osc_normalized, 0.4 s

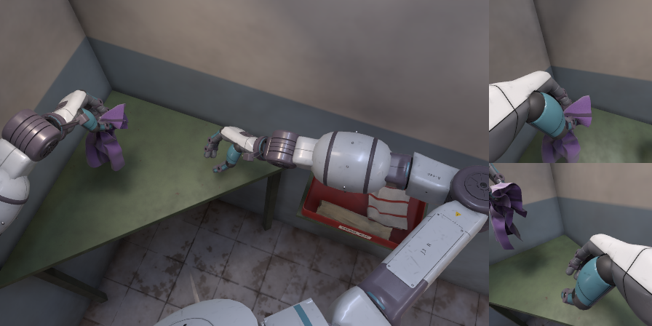R 639 -205 182, 0 64 -77, 100 1 1, 30, tips 21 33 153, 30 83 154, 6 83 154. L 765 33 351, -4 -42 -91, -100 8 0, 1, tips 23 -52 150, 29 -73 154, 6 -73 153. Base. Camera 111 -87 1286, 40 -16 -90, -38 -92 0

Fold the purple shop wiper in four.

[0.000, 0.000, 0.000, 0.000, 0.000, 0.000, 0.51, 0.000, 0.000, 0.000, 0.000, 0.000, 0.000, 0.000, 0.000, 0.000, 0.000, 0.000, 0.000, 0.000, 0.000, 0.000, 1.00, 0.000, 0.000, 0.000, 0.000, 0.000, 0.000, 0.000, 0.000, 0.000, 0.000, 0.000, 0.000]
